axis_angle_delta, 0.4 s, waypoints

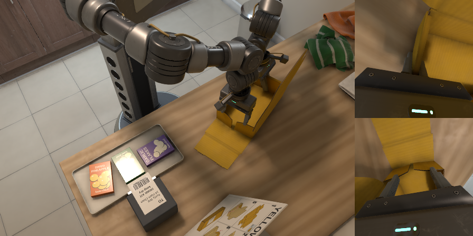R 557 -117 946, 1 0 -100, -100 0 -1, 81. L 568 121 880, 37 1 -93, 2 -100 0, 10. Base. Camera 789 -678 1825, -37 41 -83, 79 61 -5

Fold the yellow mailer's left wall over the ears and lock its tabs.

right position: 0.4 0.0 -0.2; rotation: -0.39 0.91 0.14 0.3; gripper: 8.1
left position: 0.4 0.0 -0.3; rotation: 0.19 -0.97 0.12 0.1; gripper: 0.9
base: 0.0 0.0 0.0
